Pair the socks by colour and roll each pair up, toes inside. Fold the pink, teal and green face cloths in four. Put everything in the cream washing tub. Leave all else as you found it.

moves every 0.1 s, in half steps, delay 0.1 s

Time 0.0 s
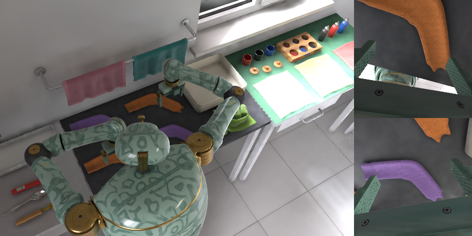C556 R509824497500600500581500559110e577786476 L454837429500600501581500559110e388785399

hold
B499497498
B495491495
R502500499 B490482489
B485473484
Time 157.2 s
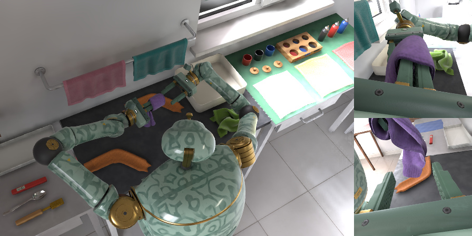C556 R504802483424517438437501578058e600816473 L496786468578505563556540427004e408752386

R500490500 L502498499569504557500
R499492498 L499498498566504554500e506488500
R499494498 L499500498543504535500
hold
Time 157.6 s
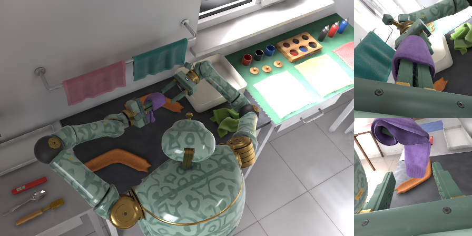C556 R504800483424517438437501578058e600816474 L496786468577506563530585456004e409750387

hold
hold
hold
hold
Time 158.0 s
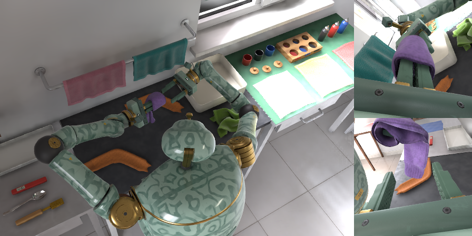C556 R504800483424517438437501578058e600815474 L496786468578505563527587459004e410750387

hold
hold
hold
L500498500503500501500
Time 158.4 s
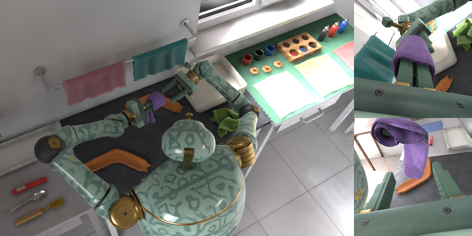C556 R504800483424517438437501578058e600815474 L496786468578505563528587458004e410750387

hold
hold
Le481532496
L503498497e462566491
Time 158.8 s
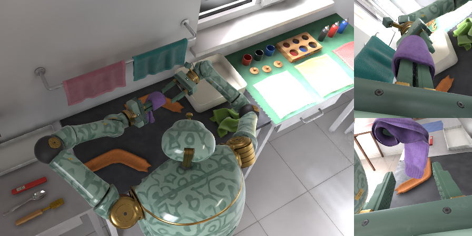C556 R504800483424517438437501578058e600815474 L496786468578505563527587459004e409750387

Le460588492
Le467584491
Le480576497
L502498499e486558497
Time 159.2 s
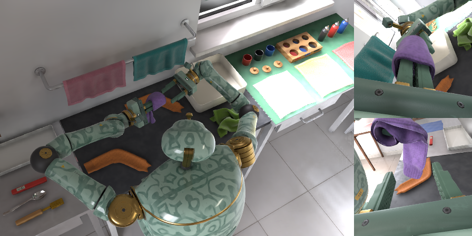C556 R504800483424517438437501578058e600815474 L496786468577505563527587459004e402765385

Le490544497
Le496532500
Le498520501
Le497514499
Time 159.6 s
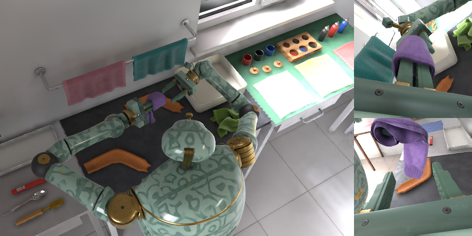C556 R504800483424517438437501578058e600815474 L496786468578505563527587459004e400775385

L500500500e497514499
Le497512499
hold
hold
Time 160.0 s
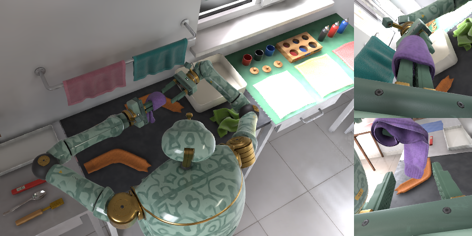C556 R504800483424517438437501578058e600815474 L496786468578505563527587459004e400778385

hold
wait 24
L505504492500504504500
L510510486504508511500
L508508488528508528500
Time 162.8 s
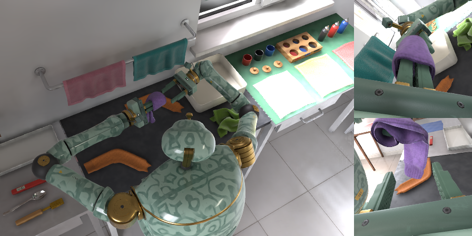C556 R504800483424517438437501578058e600815474 L496787467578506562526587459004e400777385

L504504494551508543500
L501500497564508549500
L500498500566508550500
L500498500565506548500
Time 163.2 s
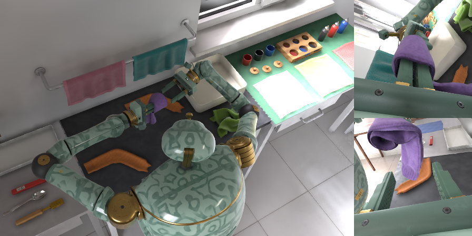C556 R504800483424517438437501578058e600815474 L497788466580509560499599487004e400777385

L501498497566506550500
L501500497566508550500
L501498497564508549500
L500500500565506548500
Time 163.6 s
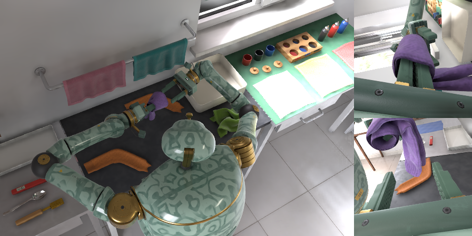C556 R504800483424517438437501578058e600815474 L497788466580509560465588534004e400776385

L502498499566506550500
L501500497564506550500e506458500
L499500498563506547500e509456501
L499500498545506534500
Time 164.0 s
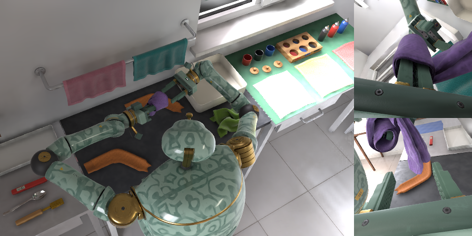C556 R504800483424517438437501578058e600815474 L497788466579509560443546569004e401770385

L500498500528504522500
L504498499518504514500
L512498493518506513500e491564504
L503498497518502513500e484606498
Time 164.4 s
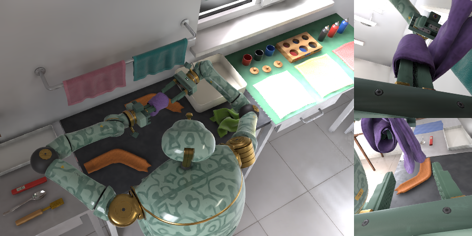C556 R504800483424517438437501578058e600815474 L497788466580509559440516578004e402767385

L490498502517498511500
L494498500517500511500
L502500499526502518500
L502500499543504533500
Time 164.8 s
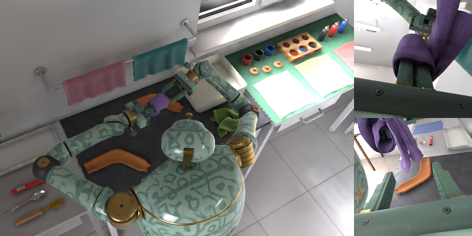C556 R504800483424517438437501578058e600815474 L497788466580508560440501580004e400780385

L499500498548506537500
L501498497530504523500
hold
hold
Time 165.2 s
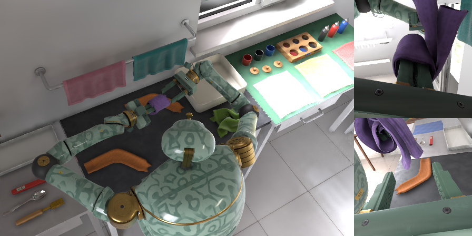C556 R504800483424517438437501578058e600815474 L497788466580509560446467577004e400778385

L499500498500500500500
hold
hold
L500498500
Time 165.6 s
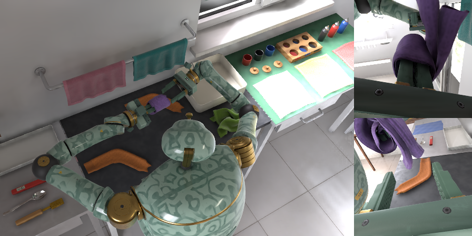C556 R504800483424517438437501578058e600815474 L497788466580509560446467577004e400779385

hold
hold
hold
hold
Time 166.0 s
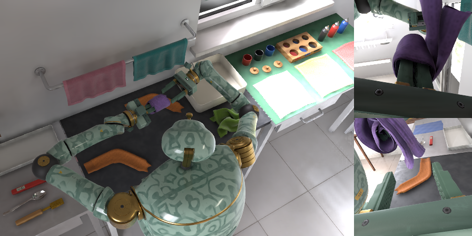C556 R504800483424517438437501578058e600815474 L497788466580509560446467577004e400778385

hold
hold
hold
hold
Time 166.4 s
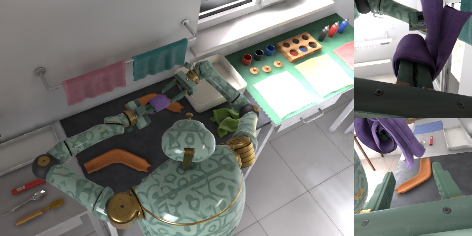C556 R504800483424517438437501578058e600815474 L497788466580509560446467577004e400778385

hold
hold
hold
R504496499504502499500
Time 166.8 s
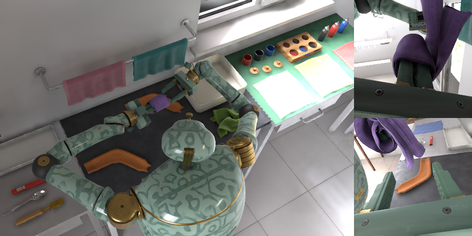C556 R504800483424517438437501578058e600815474 L497788466580509560446467577004e400778385

R507490497509502496503
R514484497516502492500
R518480497519504488503
R523474498525506486500
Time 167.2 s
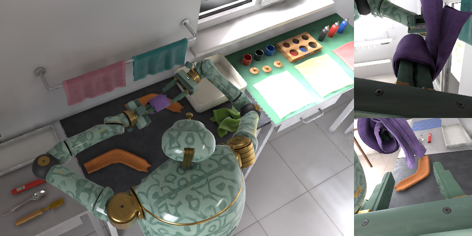C556 R505798483424523440438498578061e601813474 L497788466580509560446467577004e400778385

R527470498528506485504
R527468498530506482500
R525468497531506482503
R521470492531506482500
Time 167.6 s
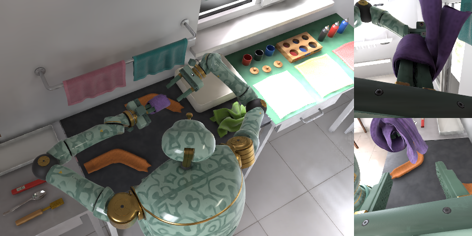C556 R511792482425542449440489580068e606804476 L497788466580509560446467577004e400778385

R515472488530506482500
R506476483530508482500
R498478479529508480505
R495478476529508480500
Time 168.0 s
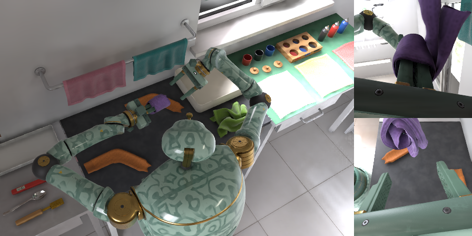C556 R513787480430562465442480579071e608795477 L497788466580509560446467577004e400778385

R492478473527508481503
R491480471530510482500
R490480474530510482503
R490478474529510480500
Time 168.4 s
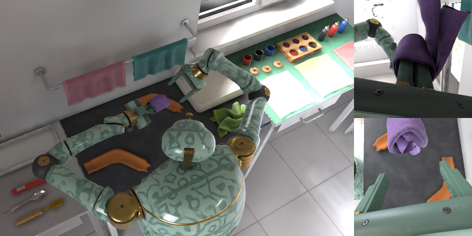C556 R512783475438577484444471578079e604785480 L497788466580509560446467577004e400778385

R490480474527510481500
R485482472527510481500
R481486473524510480500
R478490476523510481500
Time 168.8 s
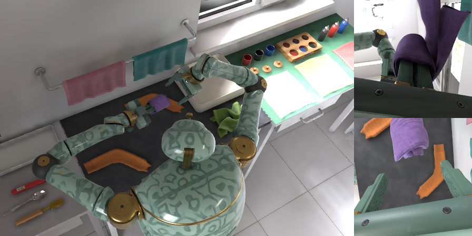C556 R509779470449586505445463575082e596772482 L497788466580509560446467577004e400778385

R478496481520508484500
R484498485514506491500
R489498489509504495500
R496498495505502496500
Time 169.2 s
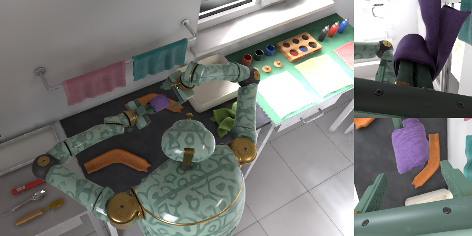C556 R505778466460590520446459573082e587761481 L497788466580508560446467577004e400778385

hold
R499500498
hold
hold
hold
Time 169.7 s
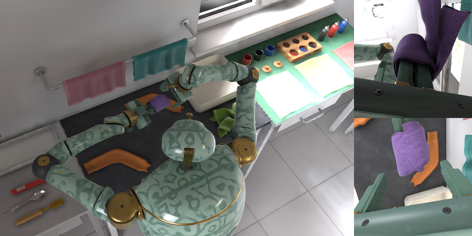C556 R504778465462590522445459573082e585759481 L497788466580509560446467577004e400778385

R498506501
R494512502
R491522504
R487528505500500500497
R486530508
